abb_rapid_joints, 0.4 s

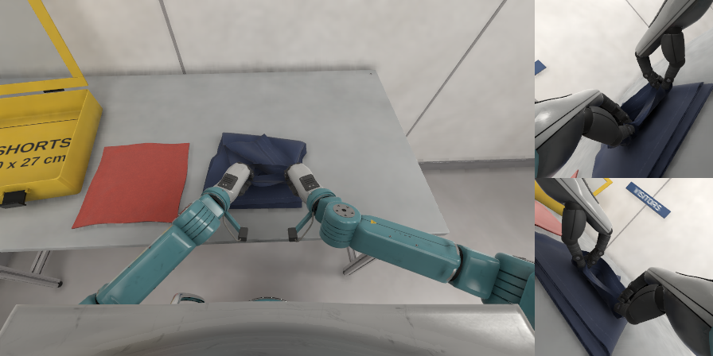R joints 27 33 -70 107 -29 -49 75, 457 -64 42, 45 15 -88, 83 29 47, 0, tips 18 45 122, 20 58 126, 5 49 122. L joints 6 18 -39 106 -18 -36 37, 457 56 43, 44 -17 -88, -82 32 -47, 0, tips 20 -44 122, 22 -57 126, 5 -52 124. Torso joints 361. Base. Head 0 58. Camera 119 0 603, 53 0 -85, 0 -100 0
T_ROB_R: MoveAbsJ [27.4,33.2,-69.6,106.9,-29.5,-48.8,75.2], vmax, fine, tool0;
T_ROB_R: g_MoveTo 0.0;
T_ROB_R: Set_thumb [18.1,45.4,121.8];
T_ROB_R: Set_index [19.9,57.5,125.9];
T_ROB_R: Set_middle [4.8,48.6,122.3];
T_ROB_L: MoveAbsJ [5.9,18.2,-39.3,106.3,-18.4,-36.3,36.8], vmax, fine, tool0;
T_ROB_L: g_MoveTo 0.0;
T_ROB_L: Set_thumb [19.5,-44.5,122.3];
T_ROB_L: Set_index [21.6,-56.8,126.1];
T_ROB_L: Set_middle [4.7,-51.6,124.0];
Set_torso [361.1];
Set_base [0.0,0.0,0.0];
Set_head [0.0,58.0];

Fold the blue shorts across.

T_ROB_R: MoveAbsJ [28.3,33.5,-69.8,108.1,-26.5,-50.5,73.4], vmax, fine, tool0;
T_ROB_R: g_MoveTo 19.6;
T_ROB_R: Set_thumb [14.7,28.9,124.8];
T_ROB_R: Set_index [21.4,62.6,125.8];
T_ROB_R: Set_middle [4.0,64.0,125.8];
T_ROB_L: MoveAbsJ [6.7,18.6,-39.7,107.1,-16.8,-38.1,36.2], vmax, fine, tool0;
T_ROB_L: g_MoveTo 18.6;
T_ROB_L: Set_thumb [14.2,-29.0,124.8];
T_ROB_L: Set_index [21.1,-62.4,125.1];
T_ROB_L: Set_middle [4.3,-62.9,125.3];
Set_base [0.1,0.0,0.0];
